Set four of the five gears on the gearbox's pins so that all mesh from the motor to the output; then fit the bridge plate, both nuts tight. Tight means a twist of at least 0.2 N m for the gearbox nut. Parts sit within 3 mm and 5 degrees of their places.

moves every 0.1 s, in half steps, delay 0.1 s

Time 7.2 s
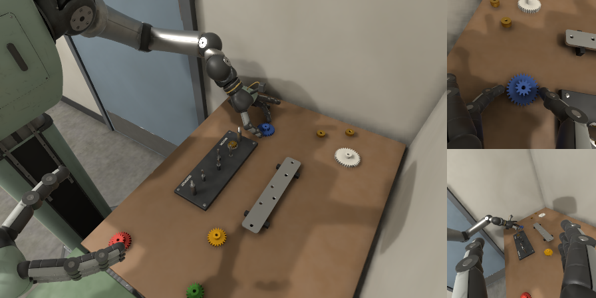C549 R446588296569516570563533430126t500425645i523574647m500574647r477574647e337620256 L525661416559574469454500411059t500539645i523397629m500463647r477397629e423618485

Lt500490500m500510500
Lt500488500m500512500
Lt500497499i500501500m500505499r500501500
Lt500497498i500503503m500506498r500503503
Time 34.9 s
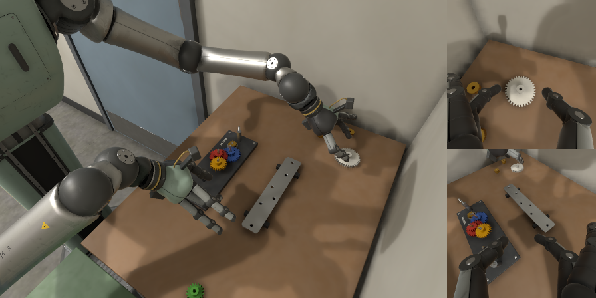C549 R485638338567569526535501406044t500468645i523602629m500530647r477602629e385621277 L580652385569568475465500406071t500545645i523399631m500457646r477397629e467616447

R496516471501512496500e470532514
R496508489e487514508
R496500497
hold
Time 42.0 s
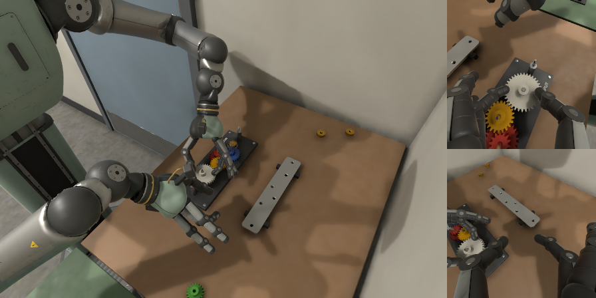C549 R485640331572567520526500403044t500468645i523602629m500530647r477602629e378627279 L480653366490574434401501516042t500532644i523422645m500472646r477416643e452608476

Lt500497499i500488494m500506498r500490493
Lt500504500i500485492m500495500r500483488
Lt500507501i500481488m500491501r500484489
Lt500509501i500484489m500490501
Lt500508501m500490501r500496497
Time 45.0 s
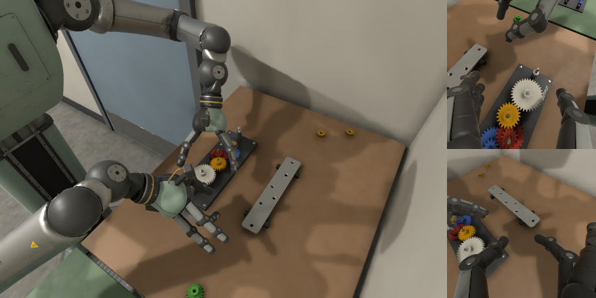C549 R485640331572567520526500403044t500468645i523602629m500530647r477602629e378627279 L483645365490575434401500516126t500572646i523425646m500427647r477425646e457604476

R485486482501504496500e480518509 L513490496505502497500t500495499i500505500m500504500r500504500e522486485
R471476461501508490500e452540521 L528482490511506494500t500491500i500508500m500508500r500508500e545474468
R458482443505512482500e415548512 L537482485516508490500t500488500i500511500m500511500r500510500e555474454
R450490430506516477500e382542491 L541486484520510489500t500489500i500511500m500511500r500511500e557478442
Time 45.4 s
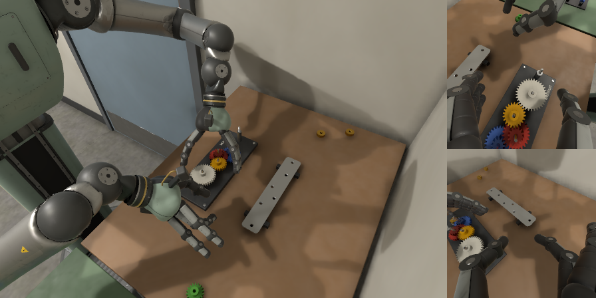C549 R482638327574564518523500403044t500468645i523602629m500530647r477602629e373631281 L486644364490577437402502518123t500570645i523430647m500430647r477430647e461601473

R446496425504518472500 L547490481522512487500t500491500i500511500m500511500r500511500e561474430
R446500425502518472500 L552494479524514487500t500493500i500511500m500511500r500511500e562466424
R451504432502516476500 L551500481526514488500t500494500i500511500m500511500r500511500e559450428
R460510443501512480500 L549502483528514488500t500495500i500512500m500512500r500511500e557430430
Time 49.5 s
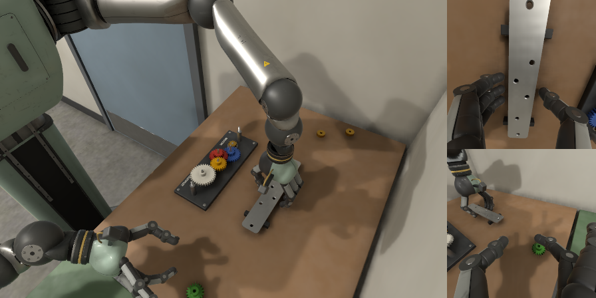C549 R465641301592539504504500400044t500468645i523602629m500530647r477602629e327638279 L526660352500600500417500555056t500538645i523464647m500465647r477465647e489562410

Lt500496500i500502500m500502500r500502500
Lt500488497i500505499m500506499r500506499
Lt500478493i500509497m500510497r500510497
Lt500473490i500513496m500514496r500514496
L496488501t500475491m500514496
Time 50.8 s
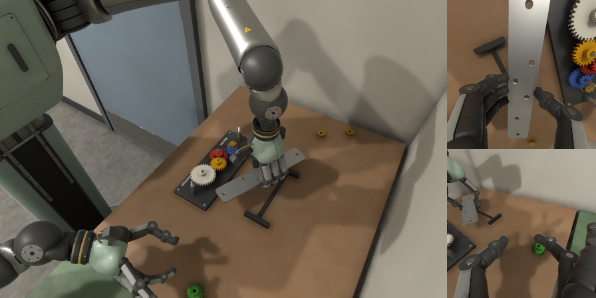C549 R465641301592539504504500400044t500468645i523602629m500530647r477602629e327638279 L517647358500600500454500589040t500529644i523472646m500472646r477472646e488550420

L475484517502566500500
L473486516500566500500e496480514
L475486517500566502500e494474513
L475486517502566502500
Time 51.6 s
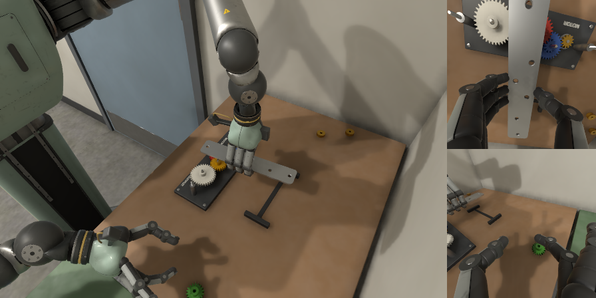C549 R465641301592539504504500400044t500468645i523602629m500530647r477602629e327638279 L508642364500600500550500586040t500529644i523472646m500472646r477472646e486542428

L475492517502566500500
L475492517500566500500
L475492517500566502500
L475494517502566502500e494484511
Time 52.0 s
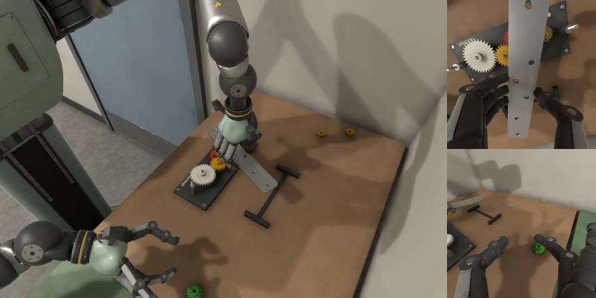C549 R465641301592539504504500400044t500468645i523602629m500530647r477602629e327638279 L503641368500600500586500551040t500529644i523472646m500472646r477472646e485540433

L475494517500564500500e494486513
L473494518500566500500e494488515
L471496518500566500500e494490513
L469498520502566500500e494490513
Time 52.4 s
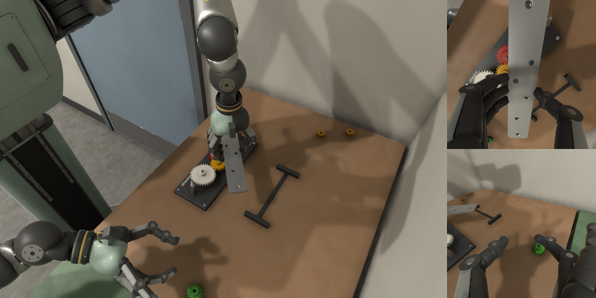C549 R465641301592539504504500400044t500468645i523602629m500530647r477602629e327638279 L497640371500600500600500504040t500529644i523472646m500472646r477472646e484537436

L468498522502566500500e497502520
L468502522502562502500
L471510520500554502500
L476512515500542500500e502518514
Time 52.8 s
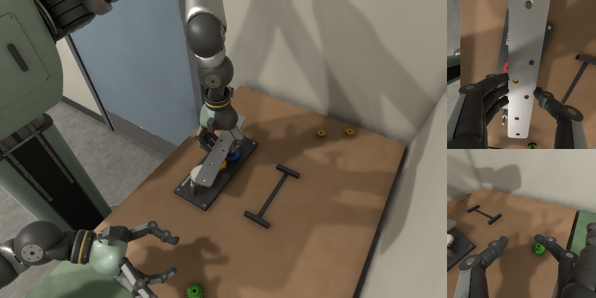C549 R465641301592539504504500400044t500468645i523602629m500530647r477602629e327638279 L491641376500600500590500457040t500529644i523472646m500472646r477472646e483537441

L485506508500522500500e503518509
L493500503500508500500e503514505
hold
hold
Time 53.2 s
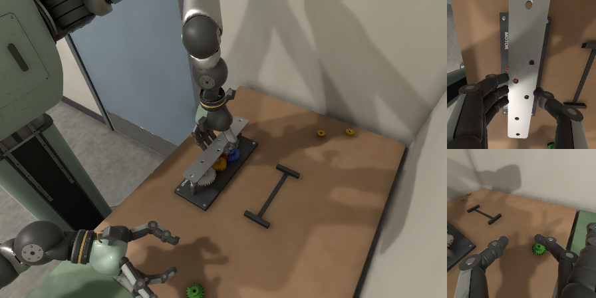C549 R465641301592539504504500400044t500468645i523602629m500530647r477602629e327638279 L489643377500600500583500444040t500529644i523472646m500472646r477472646e483540443

hold
L496502497
L495506495498498502500
L495508495497498504500
L495508495
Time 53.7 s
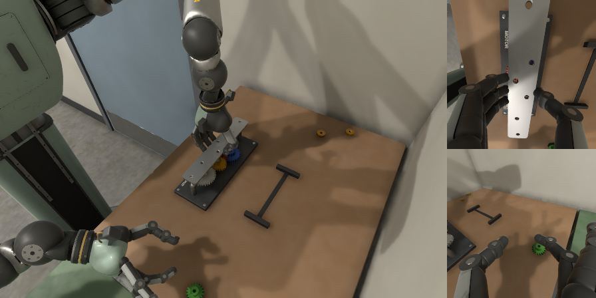C549 R465641301592539504504500400044t500468645i523602629m500530647r477602629e327638279 L488644377500600500583500444040t500529644i523472646m500472646r477472646e484541443

L496504497500500502500
hold
hold
hold
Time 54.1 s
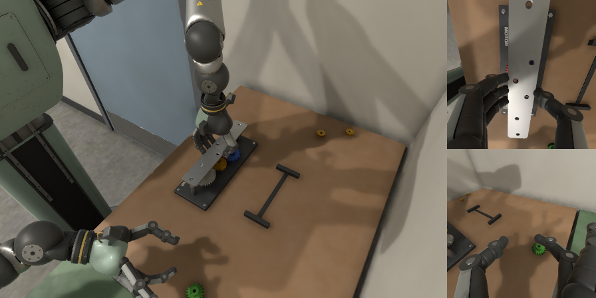C549 R465641302592539504504500400044t500468645i523602629m500530647r477602629e327638279 L488645376498600499583501444040t500529644i523472646m500472646r477472646e484542443

L498500500
L498502500
L498504500
L498506502
L498508502
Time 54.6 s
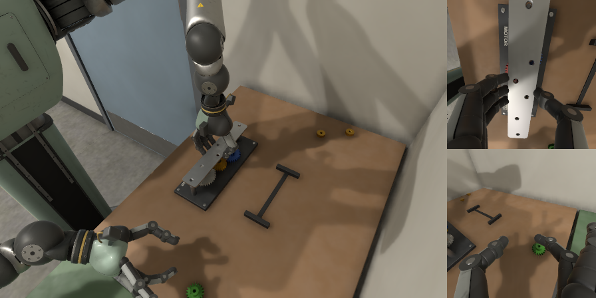C549 R465641301592539504504500400044t500468645i523602629m500530647r477602629e327638279 L488646376498600499583501444040t500529644i523472646m500472646r477472646e484543443

L498510502
L496510499
L496508499
L498504500
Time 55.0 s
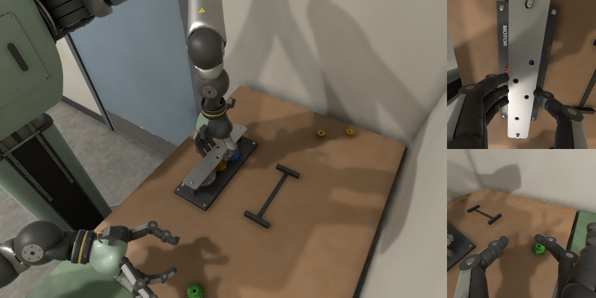C549 R465641302592539504504500400044t500468645i523602629m500530647r477602629e327638279 L488649376498600499583501445040t500529644i523472646m500472646r477472646e485544442

L498504500
L498506500
L498506500
hold
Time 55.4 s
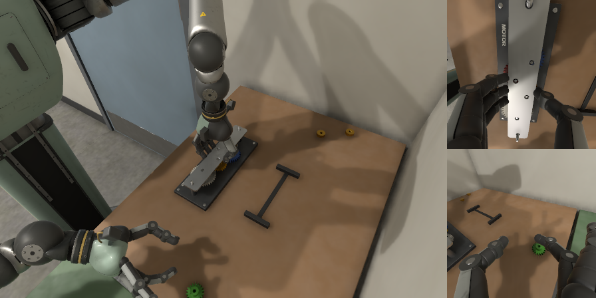C549 R465641302592539504504500400044t500468645i523602629m500530647r477602629e327638279 L488651376498600499583501445040t500529644i523472646m500472646r477472646e485545442

L498500502
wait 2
Lt500480494i500511498m500512497r500512497
Lt500493498i500504499m500504499r500504499
Lt500501500i500499500m500499500r500499500
hold
Li500499500m500499500r500499500
Lt500501500i500499500m500499500r500499500
Lt500502500i500497500m500497500r500497500
Lt500506500i500494500m500494500r500494500
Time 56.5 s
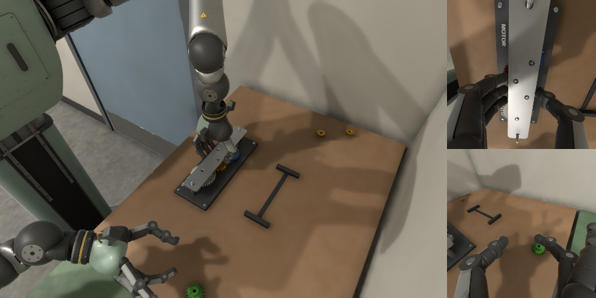C549 R465641301592539504504500400044t500468645i523602629m500530647r477602629e327638279 L488651376498600499583501445045t500532645i523469646m500470647r477470646e485545442

Lt500506500i500495500m500495500
hold
Lt500502500
hold
hold
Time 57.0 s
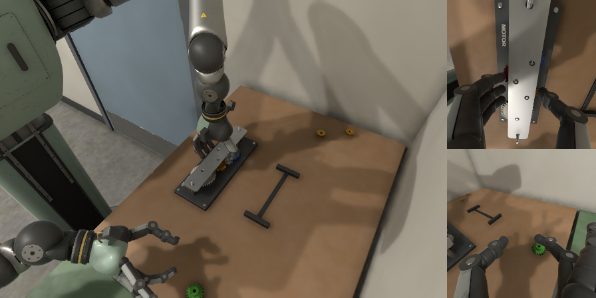C549 R465641301592539504504500400044t500468645i523602629m500530647r477602629e327638279 L488651376498600499583501445055t500537645i523465646m500465647r477464646e485545442

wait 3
L498496500
L498484500
L502470502
L509464505
L515466506
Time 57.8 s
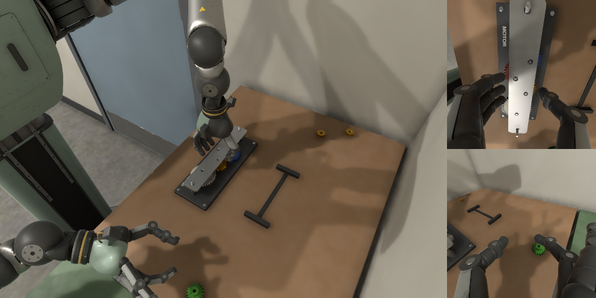C549 R465641301592539504504500400044t500468645i523602629m500530647r477602629e327638279 L489647376498600499583501444055t500537645i523465646m500465647r477464646e484544443

L510480503
L502492502
hold
hold
hold
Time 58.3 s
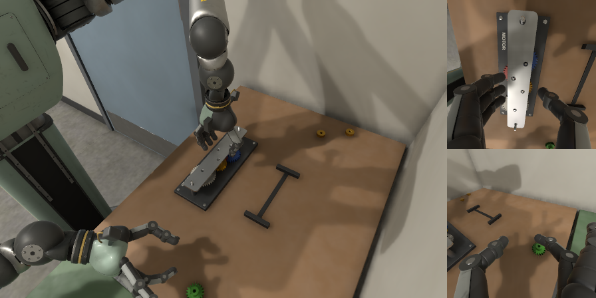C549 R465641301592539504504500400044t500468645i523602629m500530647r477602629e327638279 L491644377498600499583501444055t500537645i523465646m500465647r477464646e484542444

Lt500506502i500490502m500494501r500491501
Lt500518504i500469501m500482503r500472501
Lt500527503i500453495m500469502r500446491
Lt500531500i500450487m500468499r500450488
Li500461483m500477497r500465486
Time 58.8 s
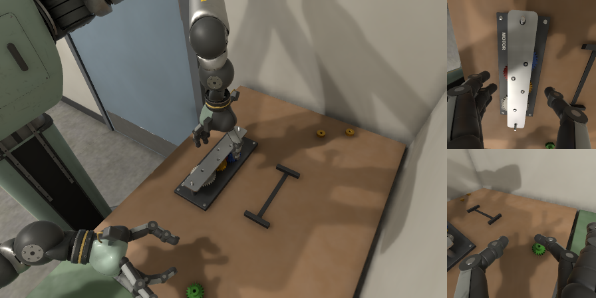C549 R465641301592539504504500400044t500468645i523602629m500530647r477602629e327638279 L491644377498600499583501444095t500555648i523430647m500443650r477428646e484542444

Lt500514497i500479488r500481489
Lt500508497i500489491r500489491
Li500495495r500492494
L502498502500496500500t500501499m500501500
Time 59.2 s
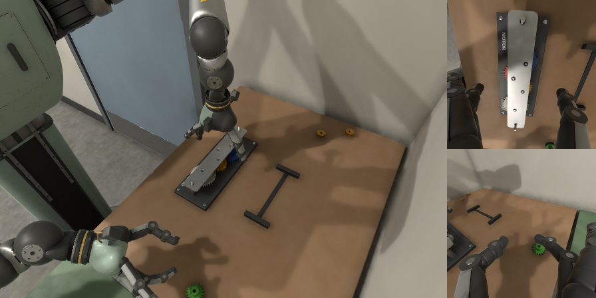C549 R465641302592539504504500400044t500468645i523602629m500530647r477602629e327638279 L491644377498600499583501444126t500573646i523401632m500426647r477401632e484542444

L525494510499466496500t500496500m500505500e497496508
L548490519499434492500t500492500m500508500
L557492525498414490500t500490500m500510500
L557498523494404487500t500490499m500511499
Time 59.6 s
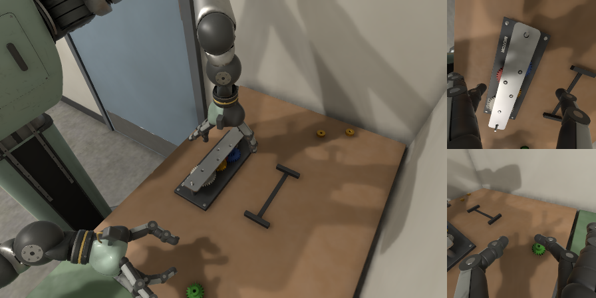C549 R465641301592539504504500400044t500468645i523602629m500530647r477602629e327638279 L498642380502600499597498475118t500569646i523402633m500433647r477397629e483542446

L555502522492398487500t500492499m500511499e497514518
L550502520490398486500t500493499m500510499e498512514
L546500519488398488500t500494500m500510500e498514512
L544502519484398487500t500494500m500511500e498516512
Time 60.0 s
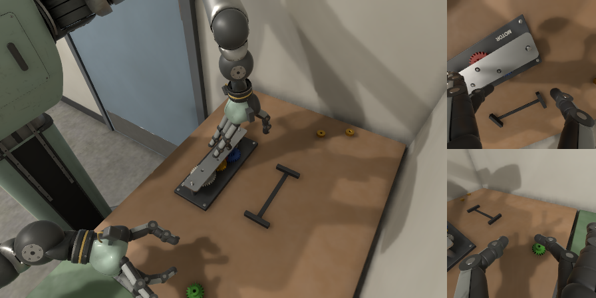C549 R465641302592539504504500400044t500468645i523602629m500530647r477602629e327638279 L510643385512599497586491549096t500559645i523402633m500446646r477397629e482545451

L542504518482398487500t500493500m500512501e498518512
L540504516479398489500t500492500m500512500e498518512
L538502516475400488500t500491500m500512500e496514516
L538504516473402488500t500491500m500512500e496514516
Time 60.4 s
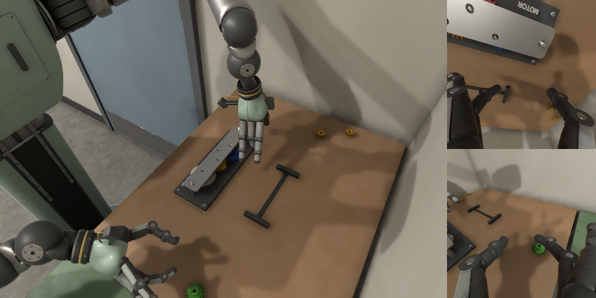C549 R465641302592539504504500400044t500468645i523602629m500530647r477602629e327638279 L520644388522598497527497596076t500552645i523402633m500459647r477397629e481549454

L538504516471400490500t500491500m500510500e498520512
L538504516469402489500t500491500m500505500e499520510
L538504514467404489500t500491500m500504500e496518514
L538504514463402488500t500491500e496516512
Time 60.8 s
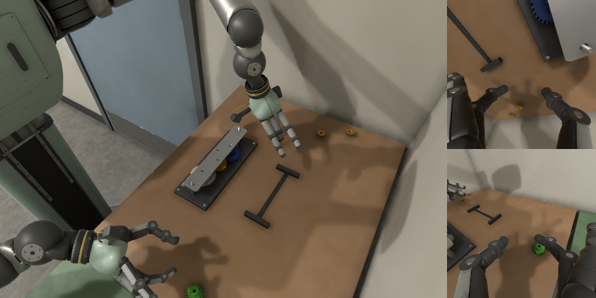C549 R465641302592539504504500400044t500468645i523602629m500530647r477602629e327638279 L530646392532595496455519587057t500543645i523402633m500469647r477397629e481552458

L538504516461406490500t500490500e496516512
L538506516459406490500t500497499m500505499e496518512
L538506516457408490500t500490498i500498498m500518495r500502502e496520512
L536506514457412492500t500498500i500495496m500499500r500500499e497514508
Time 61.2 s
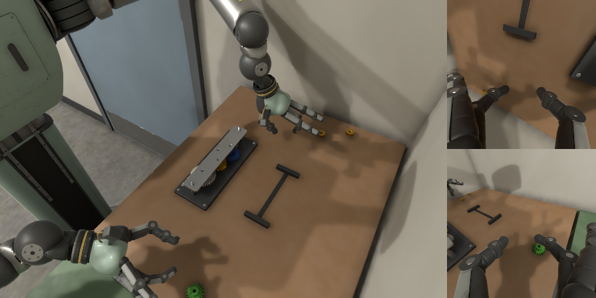C549 R465640302592539504504500400044t500468645i523602629m500530647r477602629e327638279 L539647395541591495413541529045t500535645i523402633m500473646r477397629e479556461

L527504510469438493500t500498500m500498501e497514506
L513498506482468495500t500499501i500496497m500490503e499510504
L506498503488480496500i500496497m500495501r500496496e500504502
L506498503490484497500r500496496
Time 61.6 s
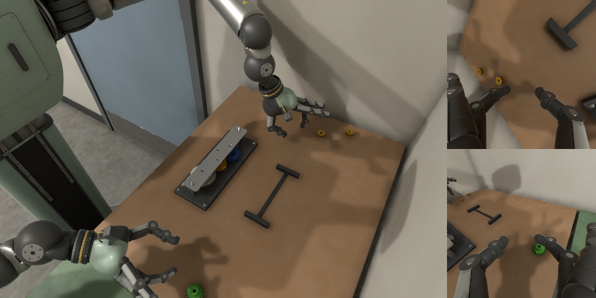C549 R466641302592539504504500400044t500468645i523602629m500530647r477602629e327638279 L544648398547588495412545483042t500532645i523399631m500473647r477401632e479559463

L506500503490484499500t500499500r500496496
L506500503490484499500
L506500501490484499500
L506500503490484499500
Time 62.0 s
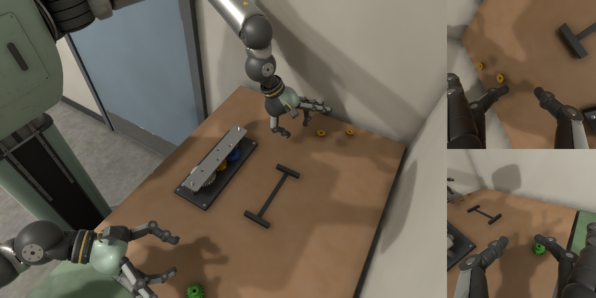C549 R465641302592539504504500400044t500468645i523602629m500530647r477602629e327638279 L546648398549587494416545469042t500531645i523399630m500471647r477401633e478560464

L504500501490484499500r500496496e500516502
L504500499490482499500e495546503
L506500499490482499500e495564507
L508502503490484499500r500496496e491566509
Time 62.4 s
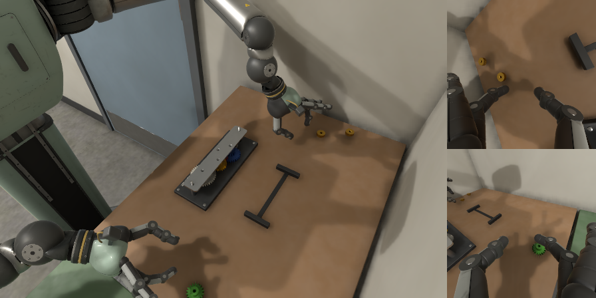C549 R465641302592539504504500400044t500468645i523602629m500530647r477602629e327638279 L548649399550586494421542455042t500531645i523399630m500471647r477402633e478565464

L508500503490484497500e487572508
L508500503488482496500e486570502
L506500503488482498500r500496496e486568498
L508498501488482498500e487564492
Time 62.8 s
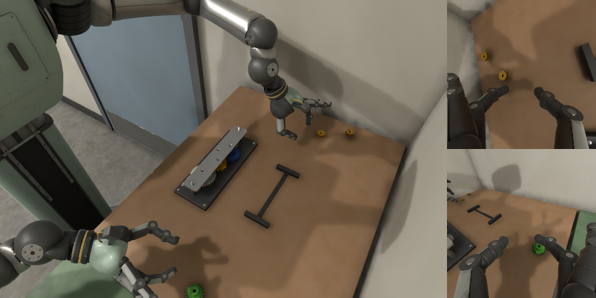C549 R465641302592539504504500400044t500468645i523602629m500530647r477602629e327638279 L551649400552585494429540442042t500531645i523399630m500471647r477402633e475579466

L508500503488482498500e485562490
L508500503488482498500e486558488
L508500503488482498500r500496496e486558484
L510498503488482496500e485556482
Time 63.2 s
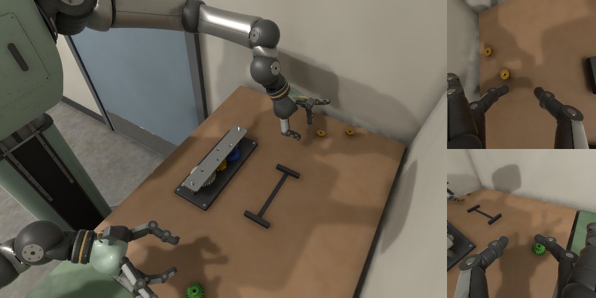C549 R465641302592539504504500400044t500468645i523602629m500530647r477602629e327638279 L553650401553584494438534430042t500531645i523399630m500471647r477402633e472592465

L518500505482472495500e478570472
L529504510470456496500e469586461
L534510515464448497500r500496496e466588457
L538512516464448495500e466576457
